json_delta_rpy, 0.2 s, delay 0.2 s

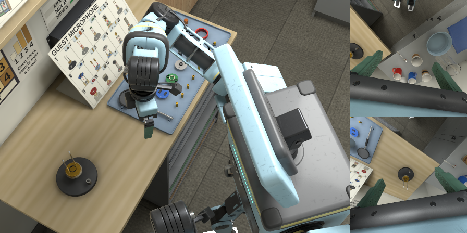R 332 -221 449, 9 0 -100, -7 100 0, 110. L 337 144 454, 0 0 -100, 0 100 0, 110. Base. Camera 388 359 1464, -12 -48 -87, -97 24 1

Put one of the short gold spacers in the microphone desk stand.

{"right": {"position": {"x": -3.5, "y": -47.3, "z": -25.5}, "rotation": {"roll": 0.7, "pitch": -4.7, "yaw": 3.9}, "grip": 0.64}}
